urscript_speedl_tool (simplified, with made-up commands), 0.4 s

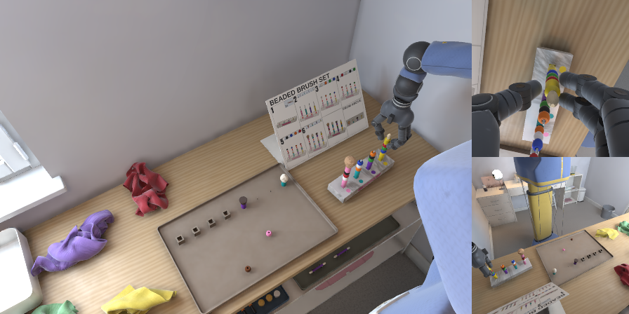R 480 1103 917, -1 100 0, 70 1 -72, 21, tips 0 -23 177, 15 21 178, -15 21 178. Base. Camera 1258, -5 79 61, 100 6 0

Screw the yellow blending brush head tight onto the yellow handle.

speedl(in_tool([-0.002, 0.002, 0.000, 0.00, 0.01, -1.15]), a=5)
rq_move(244)
set_thumb([0.000, 0.018, 0.000])
set_index([0.000, -0.014, 0.000])
set_middle([0.000, -0.016, 0.000])
set_base([0.000, 0.000, 0.000])
